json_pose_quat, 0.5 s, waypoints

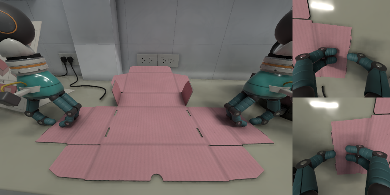R 443 -276 2, -1 7 -100, 0 100 7, 21, tips 0 -21 131, 12 17 130, -12 17 130. L 441 240 2, -1 -7 -100, -1 100 -7, 22, tips 0 21 131, 12 -17 131, -12 -17 131. Base. Head 0 27. Camera 198 0 212, 89 0 -46, 0 -100 0
{"right": {"position": [0.443, -0.276, 0.002], "rotation": [0.003, -0.001, -0.999, -0.035], "gripper": 0.021, "thumb": [0.000, -0.021, 0.131], "index": [0.012, 0.017, 0.130], "middle": [-0.012, 0.017, 0.130]}, "left": {"position": [0.441, 0.240, 0.002], "rotation": [0.004, 0.003, -0.999, 0.036], "gripper": 0.022, "thumb": [0.000, 0.021, 0.131], "index": [0.012, -0.017, 0.131], "middle": [-0.012, -0.017, 0.131]}, "base": [0.000, 0.000, 0.000], "head": [0.001, 0.479]}

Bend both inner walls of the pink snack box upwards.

{"right": {"position": [0.443, -0.268, 0.024], "rotation": [0.004, 0.002, -0.998, -0.055], "gripper": 0.008, "thumb": [0.000, -0.015, 0.130], "index": [0.012, 0.018, 0.130], "middle": [-0.012, 0.018, 0.130]}, "left": {"position": [0.441, 0.233, 0.023], "rotation": [0.005, 0.004, -0.998, 0.056], "gripper": 0.008, "thumb": [0.000, 0.015, 0.129], "index": [0.012, -0.019, 0.131]}}
